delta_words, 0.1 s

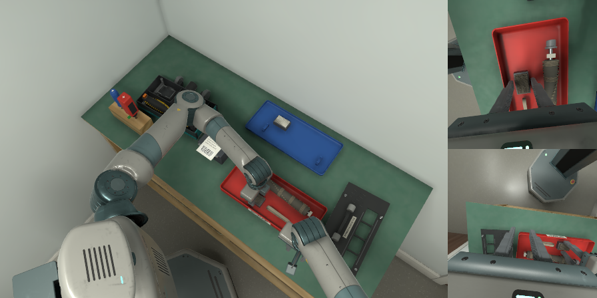R 148 1114 186, 0 100 0, -78 0 63, 40. L 34 1262 417, 0 100 1, 60 0 80, 48. Base. Camera 1297, -6 89 44, 100 7 0

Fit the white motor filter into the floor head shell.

R right 0 L right 2 up 37 away 5 tipaway 0 B500500500
